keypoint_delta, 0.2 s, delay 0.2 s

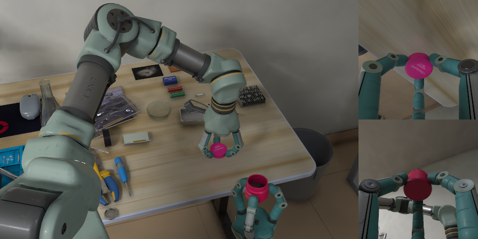R 163 677 511, -7 -99 12, 37 8 92, 36, tips 0 -26 147, 22 12 146, -22 12 146. L 118 841 772, 0 100 0, -6 0 100, 38, tips 0 28 146, 21 -14 146, -24 -12 146. Camera 1661, 1 69 72, 100 -2 0

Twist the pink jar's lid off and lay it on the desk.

R500500500506501514495498485t500521491i481484489m521485488 L499551504503500489497501518t500474488i469519479m534518479
